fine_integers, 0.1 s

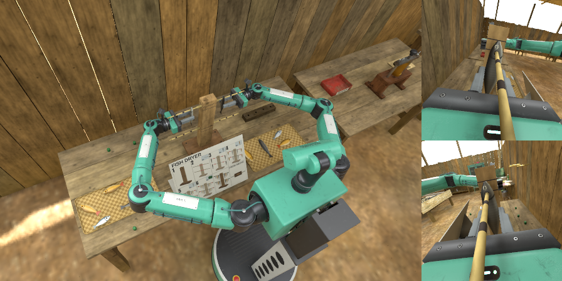R 645 5 345, 0 100 0, 100 0 0, 28. L 645 198 344, 0 -100 0, -100 0 1, 28. Base. Camera -148 596 1481, 45 -31 -84, -47 -88 8
64484,494,34506,-12108,-12144,-12058,2832,64472,19771,34438,12136,-12023,12070,2831,0,0,0

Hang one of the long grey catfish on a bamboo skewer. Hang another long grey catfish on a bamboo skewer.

64498,504,34503,-12099,-12141,-12063,4332,64417,19750,34429,12135,-12022,12068,4331,-4,1,4
